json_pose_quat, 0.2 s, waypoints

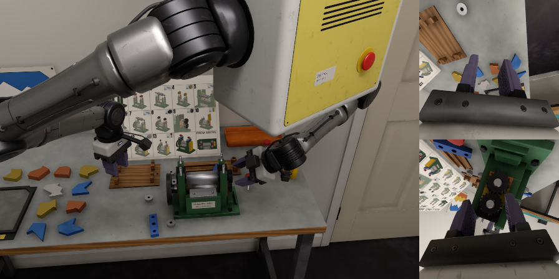R 197 -39 123, 64 43 -64, -76 46 -46, 49. L 371 273 189, 0 0 -100, -47 88 0, 35. Base. Camera -422 521 830, 66 -48 -57, -59 -81 -1
{"right": {"position": [0.197, -0.039, 0.123], "rotation": [0.424, -0.521, 0.740, -0.011], "gripper": 0.049}, "left": {"position": [0.371, 0.273, 0.189], "rotation": [0.002, 0.245, -0.970, 0.002], "gripper": 0.035}, "base": [0.000, 0.000, 0.000]}

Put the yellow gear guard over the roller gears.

{"right": {"position": [0.181, -0.069, 0.145], "rotation": [0.390, -0.540, 0.745, -0.015], "gripper": 0.070}, "left": {"position": [0.372, 0.273, 0.189]}}
